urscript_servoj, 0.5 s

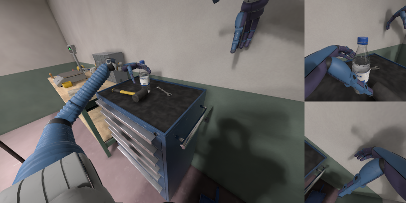R joints 120 13 -73 90 -106 103 -107, 702 129 260, 0 0 -100, 100 0 0, 116, tips 15 -27 139, 23 111 142, 6 111 142, -11 111 137. L joints 0 73 40 103 126 -67 8, 571 587 114, 8 -78 -62, -94 14 -30, 116, tips 15 27 139, 23 -111 142, 6 -111 142, -10 -112 137. Torso joints 228. Camera 133 68 329, 59 61 -53, 67 -74 -10
servoj([2.0961, 0.2258, -1.2728, 1.5694, -1.8487, 1.7946, -1.8681]) # right
rq_move(0) # right
set_thumb([0.015, -0.027, 0.139]) # right
set_index([0.023, 0.111, 0.142]) # right
set_middle([0.006, 0.111, 0.142]) # right
set_ring([-0.011, 0.111, 0.137]) # right
servoj([-0.0078, 1.2694, 0.6896, 1.8027, 2.1964, -1.1654, 0.1386]) # left
rq_move(0) # left
set_thumb([0.015, 0.027, 0.139]) # left
set_index([0.023, -0.111, 0.142]) # left
set_middle([0.006, -0.111, 0.142]) # left
set_ring([-0.010, -0.112, 0.137]) # left
set_torso([0.228])

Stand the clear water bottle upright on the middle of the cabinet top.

servoj([2.0961, 0.2269, -1.2723, 1.5706, -1.8484, 1.7946, -1.8680]) # right
servoj([0.0579, 1.3959, 0.6438, 1.5674, 2.3263, -1.2636, 0.0241]) # left
set_ring([-0.010, -0.112, 0.138]) # left
